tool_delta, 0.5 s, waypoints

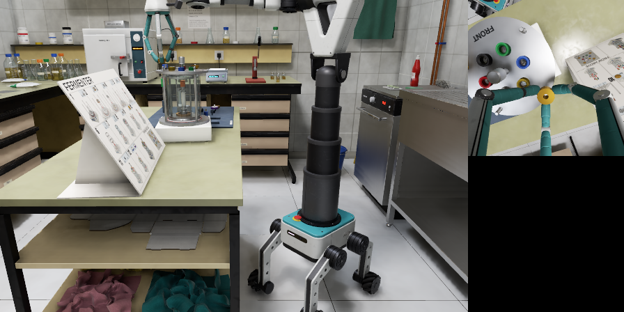R -247 47 1248, 2 100 1, -79 3 -62, 22, tips 0 -17 199, 15 8 199, -16 9 199. Base. Camera 1157, 0 30 95, 100 0 0

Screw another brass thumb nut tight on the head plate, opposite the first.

R499497500500500500485t500511497i484490493m514492495 B500500500
